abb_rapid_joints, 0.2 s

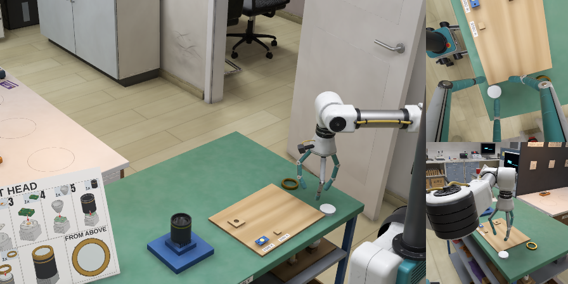R joints 131 74 -119 125 101 -89 96, 478 -366 94, 0 1 -100, 67 -74 0, 63, tips 0 -38 199, 33 19 200, -33 19 200. Torso joints 289. Base. Camera -357 993 1170, 59 -62 -51, -71 -71 4
MoveAbsJ [131.1,73.5,-118.9,124.6,101.2,-89.3,96.4], vmax, fine, tool0;
g_MoveTo 63.1;
Set_thumb [0.0,-37.8,199.4];
Set_index [32.9,19.0,199.7];
Set_middle [-32.9,18.9,199.6];
Set_torso [289.2];
Set_base [0.0,0.0,0.0];

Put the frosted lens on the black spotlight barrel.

MoveAbsJ [132.0,80.0,-122.2,126.0,96.9,-90.4,89.6], vmax, fine, tool0;
g_MoveTo 63.8;
Set_thumb [0.0,-37.8,199.6];
Set_index [33.0,19.3,199.7];
Set_middle [-33.5,19.2,199.6];
Set_torso [287.4];
